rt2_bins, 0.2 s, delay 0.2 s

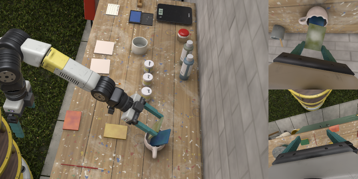R 506 -85 295, 0 0 -100, 0 100 0, 110. L 965 42 164, 84 -14 -53, 24 96 12, 69. Camera 861 -637 1211, 0 63 -78, 99 10 7

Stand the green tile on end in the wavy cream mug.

0 128 128 128 128 128 128 0 130 129 127 121 125 130 115
